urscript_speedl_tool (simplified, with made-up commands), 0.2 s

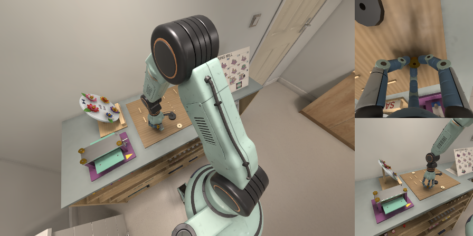R -121 653 388, 0 100 0, -36 0 -93, 19, tips 0 -17 146, 16 9 146, -15 8 146. Base. Camera 691, 0 82 57, 100 0 0

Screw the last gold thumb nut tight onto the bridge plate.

speedl(in_tool([0.001, 0.001, -0.089, 0.00, 0.00, 0.00]), a=5)
rq_move(248)
set_thumb([0.000, 0.000, 0.000])
set_index([0.000, 0.000, 0.000])
set_middle([0.000, 0.000, 0.000])
set_base([0.000, 0.000, 0.00])
